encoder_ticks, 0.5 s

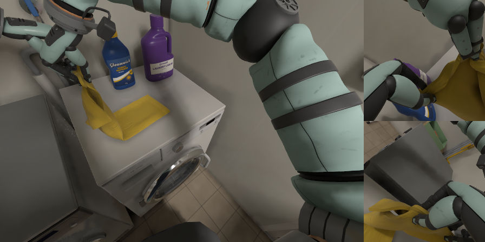R joints 122 34 -75 74 140 -82 -10, 520 82 1094, 21 -11 -97, -12 98 -14, 0, tips 13 30 105, 15 44 106, 5 38 53. L joints 102 64 -65 81 142 -68 -12, 607 116 1096, 10 -23 -97, -36 90 -25, 0, tips 13 -30 105, 14 -44 106, 5 -38 53. Torso joints 177. Base. Head -20 38. Camera 185 -29 1289, 59 -27 -76, -34 -94 7
3435,2440,1197,2894,3643,1118,1930,0,13,30,105,15,44,106,5,38,53,3209,2773,1310,2965,3665,1270,1912,0,13,-30,105,14,-44,106,5,-38,53,177,0,0,2048,1818,2477

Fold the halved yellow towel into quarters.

3282,2542,1220,2971,3610,1172,1816,0,14,47,100,16,27,99,5,38,53,3225,2637,1210,2909,3526,1360,1957,0,14,-45,100,17,-30,100,5,-38,53,177,0,0,2048,1819,2477
